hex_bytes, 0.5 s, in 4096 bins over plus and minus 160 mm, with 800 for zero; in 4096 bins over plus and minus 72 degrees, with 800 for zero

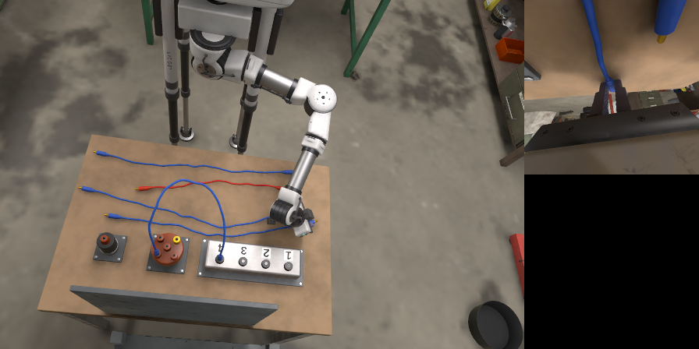R 367 1236 447, 59 79 17, -28 0 96, 13. Base. Camera 1256, 14 88 44, 99 -16 0

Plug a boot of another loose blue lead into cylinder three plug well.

66579C2F0AC98B4755FFF800800800
